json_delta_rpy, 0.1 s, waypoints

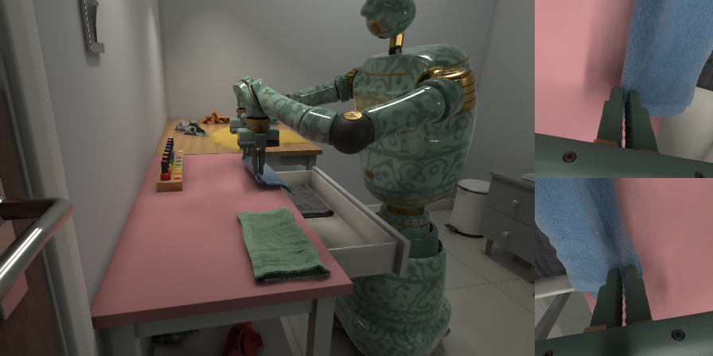R 565 -113 851, -1 1 -100, 100 0 -1, 5. L 563 79 850, -1 0 -100, -100 -1 1, 5. Base. Camera 735 967 1132, -21 -92 -32, -98 21 2

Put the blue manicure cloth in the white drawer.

{"right": {"position": {"x": 23.4, "y": 0.1, "z": -8.7}, "rotation": {"roll": -0.1, "pitch": -0.1, "yaw": -0.5}, "grip": 0.06}, "left": {"position": {"x": 22.8, "y": 0.3, "z": -8.9}, "rotation": {"roll": 0.2, "pitch": -0.2, "yaw": -0.2}, "grip": 0.06}, "base": {"forward": 0.2, "left": 0.0, "turn_left": 0.0}}
